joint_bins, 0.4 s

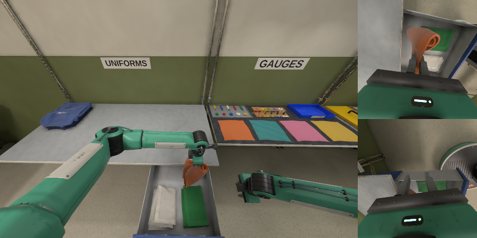R joints 46 72 -89 133 36 -66 -16, 375 -314 888, 25 -1 -97, -97 2 -25, 41. L joints 71 6 -95 90 -110 84 -5, 494 -95 929, 0 0 -100, -100 2 0, 9. Torso joints 762. Base. Head 0 40. Camera 140 -3 1563, 76 0 -64, 0 -100 0

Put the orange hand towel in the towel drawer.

128 128 128 128 128 128 128 94 117 122 121 95 122 111 107 12 128 128 128 128 128 128
